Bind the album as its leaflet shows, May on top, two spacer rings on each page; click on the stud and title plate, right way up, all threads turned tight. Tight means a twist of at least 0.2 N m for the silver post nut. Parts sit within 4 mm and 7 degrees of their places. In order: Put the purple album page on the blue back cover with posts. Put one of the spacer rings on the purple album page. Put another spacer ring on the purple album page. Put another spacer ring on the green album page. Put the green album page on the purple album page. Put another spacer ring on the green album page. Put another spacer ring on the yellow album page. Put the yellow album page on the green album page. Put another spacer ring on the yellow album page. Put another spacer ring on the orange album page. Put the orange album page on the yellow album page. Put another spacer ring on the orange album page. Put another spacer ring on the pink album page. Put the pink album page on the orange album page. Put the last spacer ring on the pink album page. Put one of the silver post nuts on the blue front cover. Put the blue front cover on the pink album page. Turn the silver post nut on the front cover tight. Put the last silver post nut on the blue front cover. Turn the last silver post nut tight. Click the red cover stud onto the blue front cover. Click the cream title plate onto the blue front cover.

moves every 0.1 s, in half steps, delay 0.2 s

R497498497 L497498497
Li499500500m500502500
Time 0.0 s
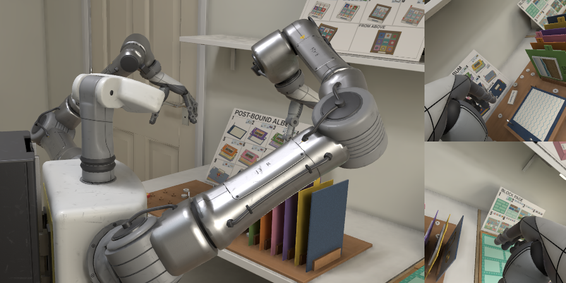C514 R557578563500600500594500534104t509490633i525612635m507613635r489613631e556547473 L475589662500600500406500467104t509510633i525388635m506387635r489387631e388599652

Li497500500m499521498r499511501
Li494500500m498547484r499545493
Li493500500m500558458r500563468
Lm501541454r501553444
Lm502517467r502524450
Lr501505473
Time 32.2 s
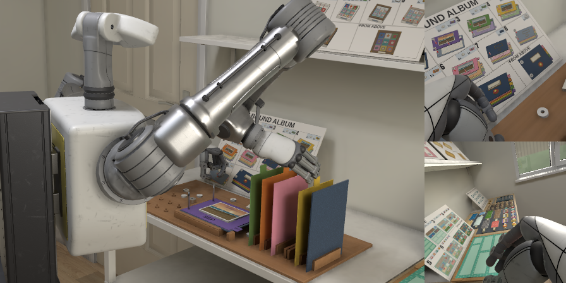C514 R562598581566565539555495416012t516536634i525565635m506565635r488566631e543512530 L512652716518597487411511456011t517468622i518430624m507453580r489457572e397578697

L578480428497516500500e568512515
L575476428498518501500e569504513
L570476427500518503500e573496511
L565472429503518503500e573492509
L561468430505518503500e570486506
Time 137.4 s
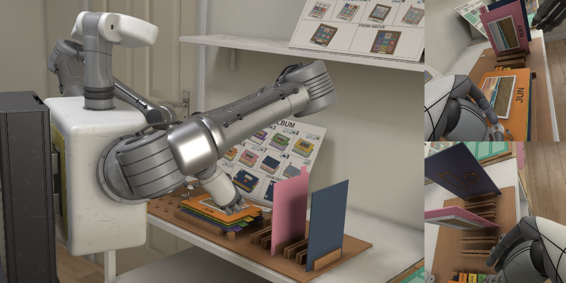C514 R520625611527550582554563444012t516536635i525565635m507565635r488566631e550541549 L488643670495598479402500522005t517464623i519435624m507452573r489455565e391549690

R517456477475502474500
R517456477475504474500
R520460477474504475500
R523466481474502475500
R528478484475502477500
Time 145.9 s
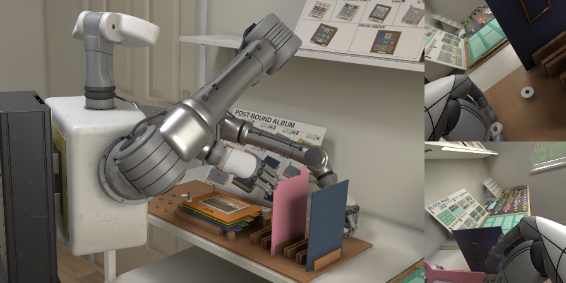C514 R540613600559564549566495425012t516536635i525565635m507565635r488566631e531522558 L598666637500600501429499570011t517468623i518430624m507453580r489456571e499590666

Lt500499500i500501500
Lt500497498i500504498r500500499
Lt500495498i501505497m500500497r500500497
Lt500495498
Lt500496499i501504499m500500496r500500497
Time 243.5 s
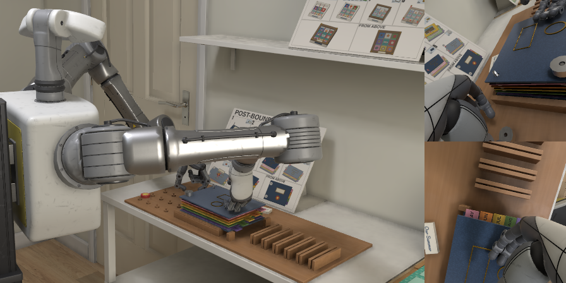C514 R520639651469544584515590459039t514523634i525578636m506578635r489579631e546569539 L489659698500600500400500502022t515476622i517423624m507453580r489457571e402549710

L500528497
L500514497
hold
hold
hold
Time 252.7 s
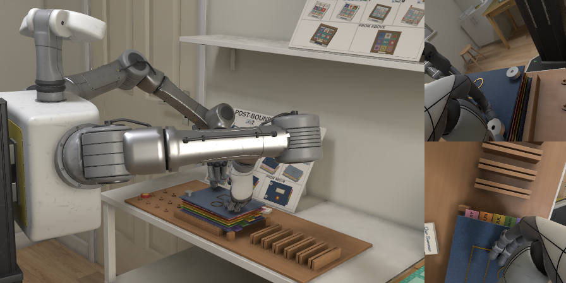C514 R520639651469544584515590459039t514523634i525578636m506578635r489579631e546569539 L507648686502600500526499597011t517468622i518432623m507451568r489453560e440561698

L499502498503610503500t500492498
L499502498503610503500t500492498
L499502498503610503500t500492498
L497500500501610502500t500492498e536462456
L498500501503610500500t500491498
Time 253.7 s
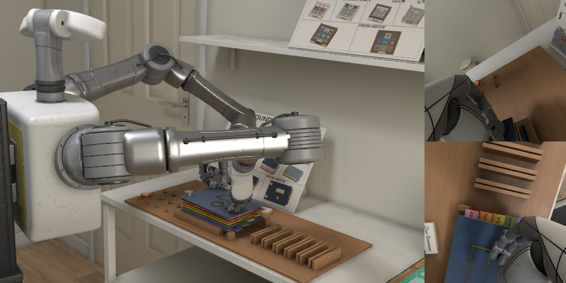C514 R520639651469544584515590459039t514523634i525578636m506578635r489579631e546569539 L506648686500600500569500428011t517469621i518433623m507451568r489453560e456547681

L500500500500608500500t500491498i501506498
L501500502500608500500t500491497
L501500502500608500500t500491498e447468530
L500500500500602500500t500491498e432490547
L499500498500562497500t500491498
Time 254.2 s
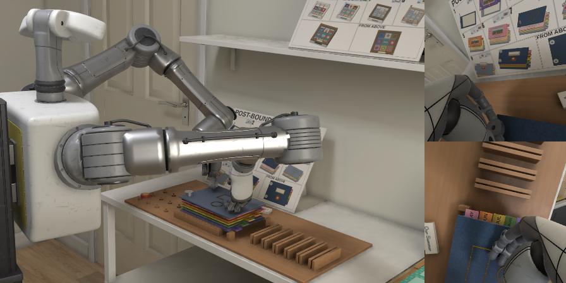C514 R520639651469544584515590459039t514523634i525578636m506578635r489579631e546569539 L506648686499600500472500404011t517469621i518432623m507451568r489453560e444535687

Lt499492498i501507498
L500500500499502498500t499492498
Lt499492498
Rm500524502 Lt499492498
L500502500t499492498
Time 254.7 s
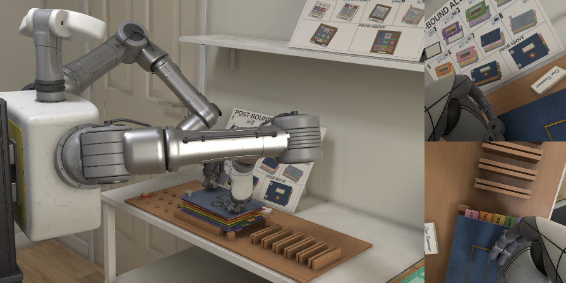C514 R520639651469544584515590459039t514523634i525578636m506578635r489579631e546569539 L506648686500600500446501416011t517468622i518432624m507451568r489453560e438535691

Lt499492497e509498492
Lt499492498e517486480
Lt500493498i501506498e522484476
L500498500500496500500t500498500i501502500
L499498498500490500500t500501500i500499500e504506502
Rm501524501 L499498498500470500500e505528512
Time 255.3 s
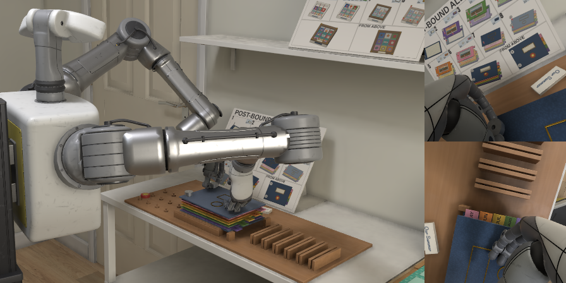C514 R520639651469544584515590459039t514523634i525578636m506578636r489579631e546569539 L506648686501600500447501415011t517468621i518432624m507451568r489453560e440532688

L499498498498446501500t500501500
L499500498498420501500t500501500i500499500
Rm500523501 L502500496500400500500t500503500i500497500
L502500496500392500500t499503500i499497500
L500500497500392500500
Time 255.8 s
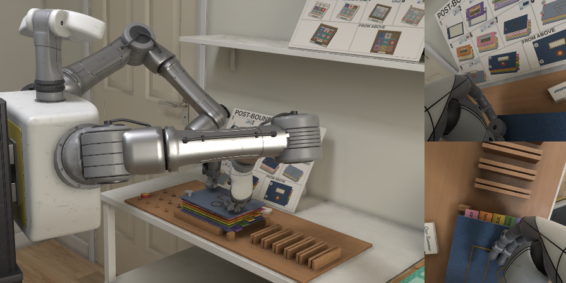C514 R520639651469544584515590459039t514523634i525578636m507578636r489579631e546569539 L506648686501600500494500400014t516471622i518429624m507451568r489453560e448539686

L502500499500390503500t500501500i500498500m500501505r500502505
L502500499498390501500i500499500m500502508r500503507
L502502499500390500500m500502508r500503507
L502502499500390500500m500500506r500501505
L502500499499390498500m500500505r500500504e508556506
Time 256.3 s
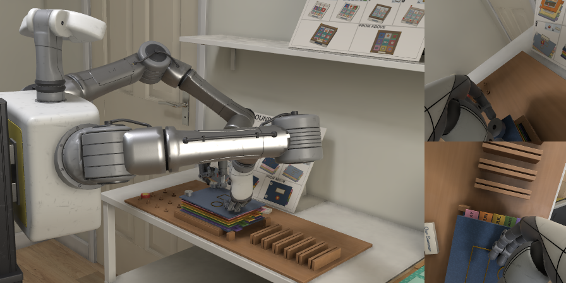C514 R520639651469544584515590459039t514523634i525578636m506578635r489579631e546569539 L506647686501600500583500444018t516473622i518426624m507453574r489456566e457554683

L500500500499390498500r500500503
L500500503499390498500
L500500503499390498500
Rm501524501 L500500503499390498500
L500500503499388498500
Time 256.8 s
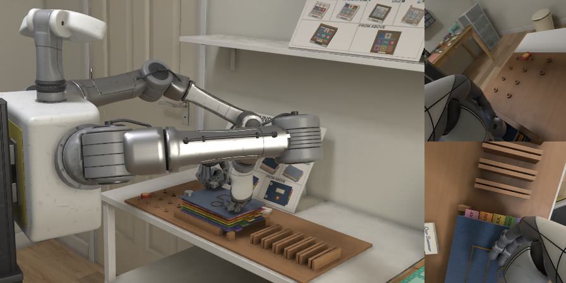C514 R520639651469544584515590459039t514523634i525578636m506578635r489579631e546569539 L507647686500600501590499544017t516473622i517426624m507453580r489456571e453566689

L500500503499388498500
L500500503497390497500e412492554
Rm501524502 L498500501497390497500
L498498501497388497500
L498496501499388496500
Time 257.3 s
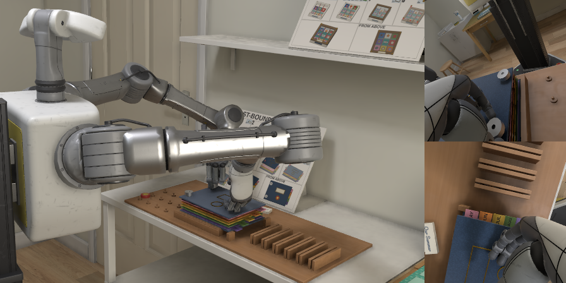C514 R520639651469544584515590459039t514523634i525578636m507578635r489579631e546569539 L507648686499600501507499600017t516473622i517426624m507453580r489456571e432566703

L498496501499388496500
L500496500500388497500e440444509
Rm500524501 L500498500500392497500
L499496498499418496500
L499496498502448496500
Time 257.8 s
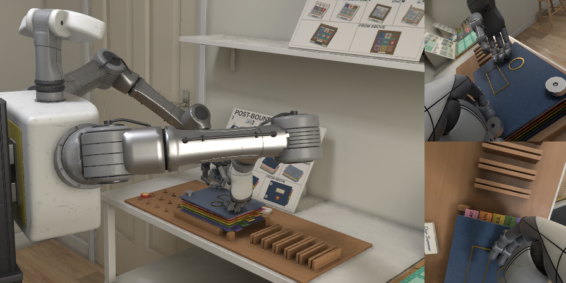C514 R520639651469544584515590458039t514523634i525578636m507578636r489579631e546569539 L506648686498600500417498555018t516473622i517426624m507453580r489456571e414552708

L502498499502464499500
L502500499502468499500
L500498497502470499500
L502494496500470497500
L503496497499460498500e523474481
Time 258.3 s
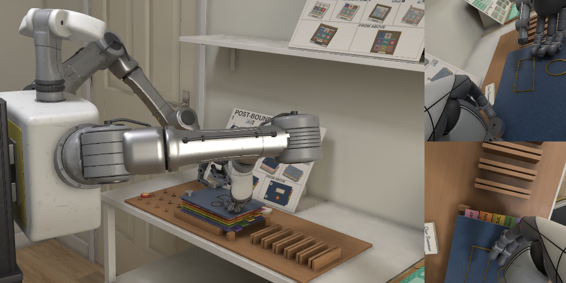C514 R520639651469544584515590459039t514523634i525578636m506578635r489579631e546569539 L506648686500600500401500512018t516473622i517426624m507453580r489456571e418539703

L502498499500432500500e535478476
L497502503503404503500e543486476
L494502500503392503500e548516485
L495504497503390503500e547542497
Rm500524502 L496502495503388503500e551564501
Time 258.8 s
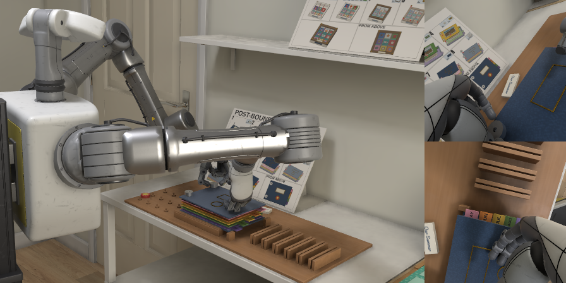C514 R520639651469544584515590459039t514523634i525578636m507578635r489579631e546569539 L507647686501600498413500451018t516473622i517426624m507453580r489456571e426535698

L498502494503390503500
L499502496503390503500
L502498493503400503500
L502498493503440503500
hold
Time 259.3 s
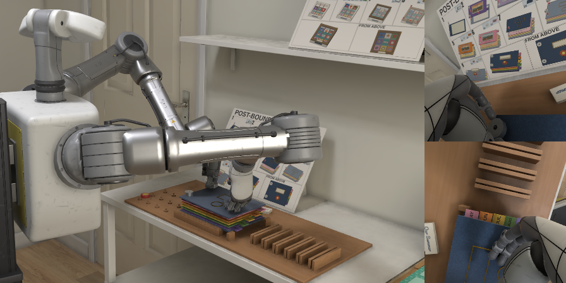C514 R520639651469544584515590459039t514523634i525578636m506578636r489579631e546569539 L506648686501600499498499400018t516473622i517426624m507453580r489456571e442545693

hold
Rm500524501 L502500499500500500500
Lt500499501i500502500
Lt501496501i501505500
L499498498i501505500
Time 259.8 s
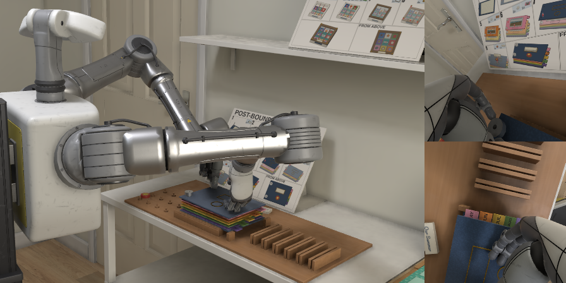C514 R520639651469544584515590459039t514523634i525578636m506578636r489579631e546569539 L506647686500600500515500401018t516473622i517426624m507453580r489456571e444546691

Lt501495500i501505500
L500498500500502500500t501494500i500500499
Lt500498499i500502499
Rm501524501 L502500499500504500500t500496499i500506498m500500499r500500499
L500500500500508500500t500493497i501509497m500500497r500500497
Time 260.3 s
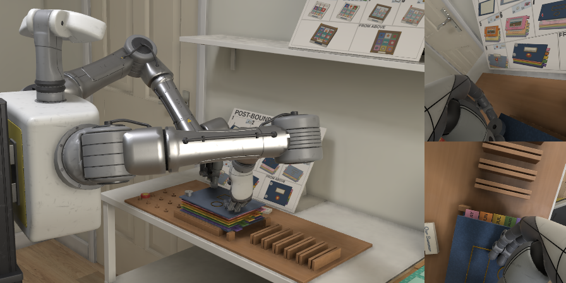C514 R520639651469544584515590459039t514523634i525578636m506578636r489579631e546569539 L506647686500600500514500401011t516468623i518429624m507453580r489456571e444546691

L500498500500514500500t501491497i502510496m500500496
L500498500500534500500t501491497r500500497
L500498500500560500500t501491497i502510496m500500497r500500497
L500498500499584498500t500491498m500500497r500500497e437496538
L500498500499602498500t500491498m500500497r500500497
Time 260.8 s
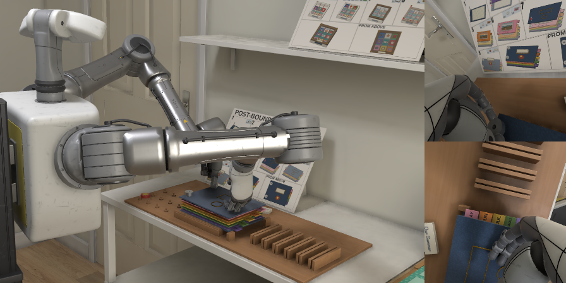C514 R520639651469544584515590459039t514523634i525578636m507578635r489579631e546569539 L506647686500600500494500400010t517468622i519431624m507453576r489456568e439545695

L500500500499610498500t500491498m500500497r500499497
L500500500499612498500t500491497m500500497r500499497e401528548
Rm500524501 L500498500499610498500t500491497m500500497r500499497
L500498500499610498500t500491498i501509497m500499497e445498515
L502500499497610497500t500491498r500499498
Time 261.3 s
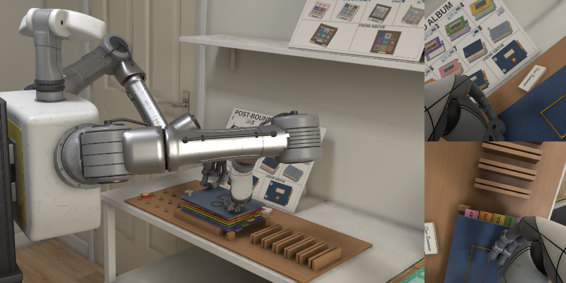C514 R520639651469544584515590459039t514523634i525578636m507578635r489579631e546569539 L506648686499600501414499450010t517468622i519431623m507453571r489455563e416548706

L502500499496610498500t500491498m500499498
L502498499497608500500t500491497m500499499r500498499e562458465
L504496499499608498500t500492497e572488470
Rm500524502 L503498497498610501500t500491497e563534488
L500498497498610501500t500491497e554570501
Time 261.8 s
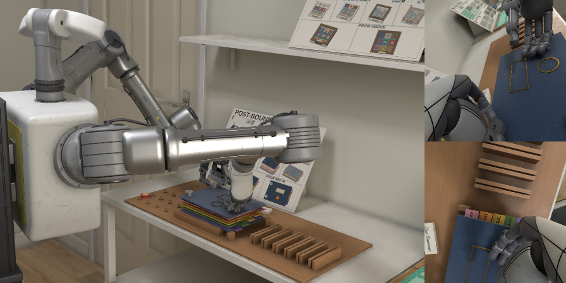C514 R520639651469544584515590459039t514523634i525578636m507578635r489579631e546569539 L507647686501600501413501550010t517468622i518431624m507452568r489453560e422540702

L499500498500610503500t500490497e558588500
L502500499501608504500t500490497e566594491
L502500499501608504500t500491497
L500500497501608504500t500491497
L500500497501610504500t500492497e586548447
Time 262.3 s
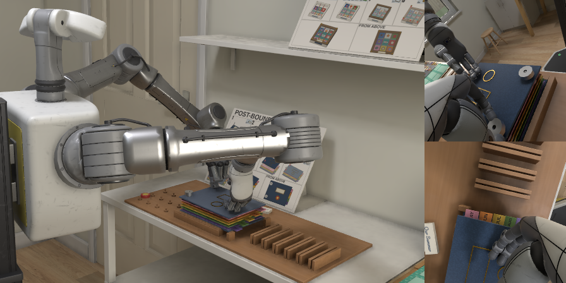C514 R520639651469544584515590458039t514523634i525578636m506578636r489579631e546569539 L507648686502600500500500600010t517467622i518431624m507451568r489453560e437559700

L500500497501610504500t500491497i502510496
L500500497501608502500t500491497
L500498497503608500500t500491498
L499498498504610502500t500491498
L499498498503610503500t500491498
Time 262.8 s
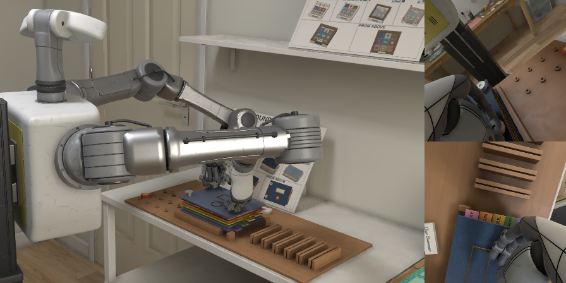C514 R520639651469544584515590459039t514523634i525578636m506578636r489579631e546569539 L507648686502600499586499551010t517468622i518431624m507451568r489453560e455563687

L499500498501608502500t500491497e521454466
Rm501524501 L499500498503608500500t500491497i501509497
L499498498503610500500t500491497
L500498500501608502500t500491498
L498498501500608500500t500491498
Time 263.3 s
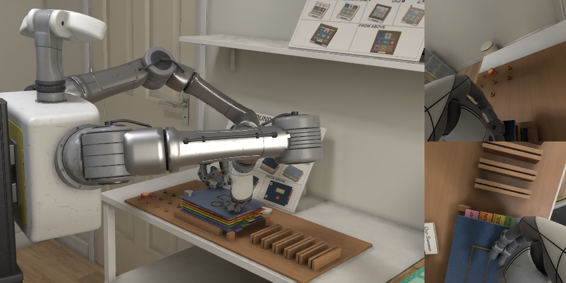C514 R520639651469544584515590459039t514523634i525578636m507578636r489579631e546569539 L506648686501600500587499450011t517468622i518431624m507451568r489453560e458549680

L497500500500608500500t500491497
L497500500502608499500t500491497e454468529
L500500500502608499500t500491497
Rm500524501 L500498500500608500500t500491498
L500498500499598498500t500491498
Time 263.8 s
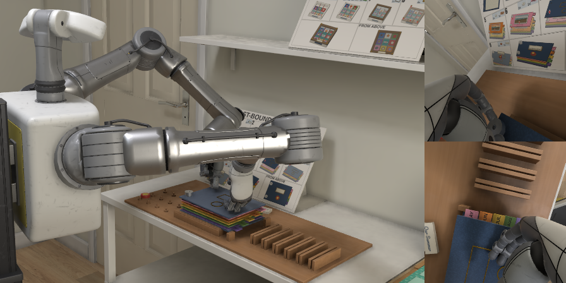C514 R520639651469544584515590459039t514523634i525578636m507578636r489579631e546569539 L506648686500600500501500400011t517468622i518432624m507451568r489453560e447537685

L499500498499558498500t500491497
Lt500491497
Lt500491497
Lt500491498i502509496
Lt499494498i501507497
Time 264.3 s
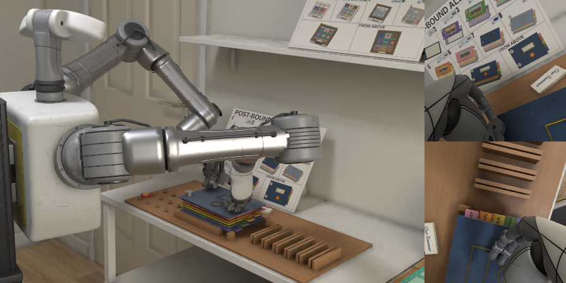C514 R520639651469544584515590459039t514523634i525578636m506578635r489579631e546569539 L506648686500600500446500416010t517468622i518431624m507451568r489453560e439534690

L499498498500496500500t500498499i500502499
L500500500500488500500t500501500i499500500
L500500500500464500500
L499498498500440500500t500501500i500499500
L500500497500416500500t500501500e555522469
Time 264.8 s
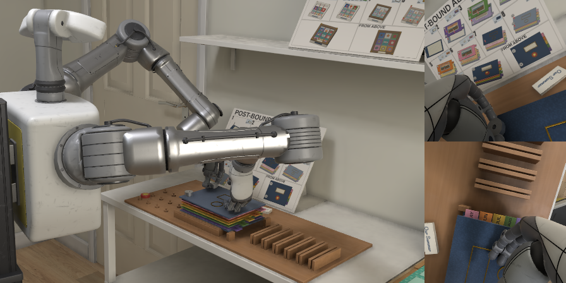C514 R520639651469544584515590459039t514523634i525578636m506578635r489579631e546569539 L506648686500600500453500412012t516469622i518430624m507451568r489453560e441535689

L503500497500396500500t500503500i500497500
L502500496500390500500t499504500i499496500
L500500497498390501500
L499502498498390501500t500501500m500501505r500502504
L500502500498388501500m500502508r500501505
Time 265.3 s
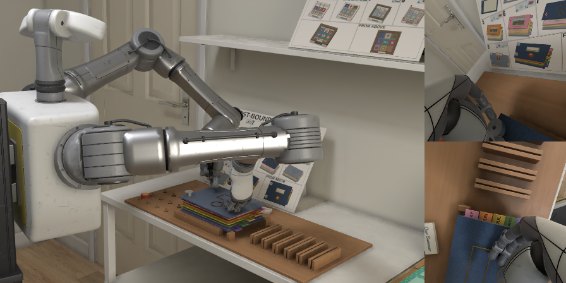C514 R520639651469544584515590459039t514523634i525578636m506578635r489579631e546569539 L506648686501600500538500408018t516473622i517426624m507451568r489453560e454544683

L502500499498388501500m500502508r500501506e525560495
L502500499500390500500i500501499m500500506r500501506
L500500500500390500500m500500504r500501505
L500502500497390500500m500499503r500502504
L501502502497388500500m500500502
